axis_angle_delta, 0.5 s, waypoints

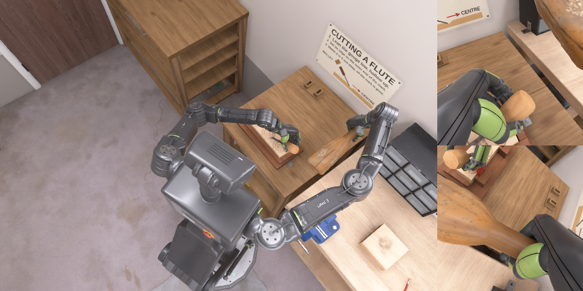R 608 -300 1083, -14 -35 -92, 32 87 -38, 0, tips 13 47 120, 20 42 122, 4 47 123, -12 47 122, -27 47 108. L 472 -99 986, -26 -41 -87, -90 43 7, 32, tips 15 -21 125, 21 -69 126, 4 -67 125, -12 -63 122, -27 -64 109. Base. Camera -173 -203 2278, 33 26 -91, 59 -81 -2

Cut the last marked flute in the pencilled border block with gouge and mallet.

right position: -0.1 1.0 1.1; rotation: -0.64 0.77 -0.09 2.6; thumb: 1.5 3.6 -2.3; index: -0.3 -2.8 -2.1; middle: 0.1 -1.0 -0.6; ring: 0.0 0.1 0.0; little: 0.0 0.0 0.0
left position: 0.0 0.2 -0.1; gripper: 1.7; thumb: 0.6 -3.9 -1.5; index: -0.1 2.1 -0.7; middle: 0.0 1.0 -0.4; ring: 0.0 0.5 -0.2; little: 0.0 0.0 0.0
base: 0.0 0.0 0.1
